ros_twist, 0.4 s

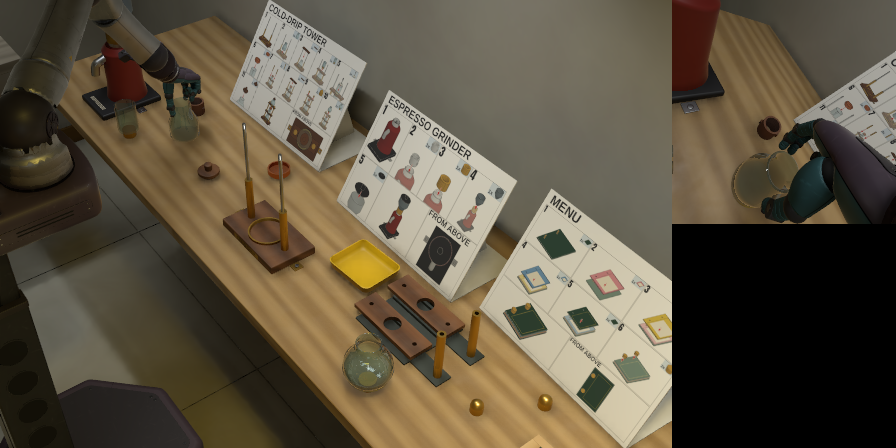R 564 429 98, 0 0 -100, 86 51 0, 65, tips 15 6 124, 23 85 125, 6 87 125, -10 40 66, -21 39 60. Base. Camera -268 -1391 1377, 45 61 -65, 81 -59 0

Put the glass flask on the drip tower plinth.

twist: {linear: {x: 0.000, y: 0.000, z: 0.000}, angular: {x: 0.00, y: 0.00, z: 0.00}}
gripper: {position: 0.050}
thumb: {thumb_x: 0.000, thumb_y: 0.014, thumb_z: 0.000}
index: {index_x: 0.000, index_y: -0.015, index_z: 0.000}
middle: {middle_x: 0.000, middle_y: -0.015, middle_z: 0.000}
ring: {ring_x: 0.000, ring_y: 0.000, ring_z: 0.000}
little: {little_x: 0.000, little_y: 0.000, little_z: 0.000}
cmd_vel: {linear: {x: 0.000, y: 0.000}, angular: {z: 0.000}}
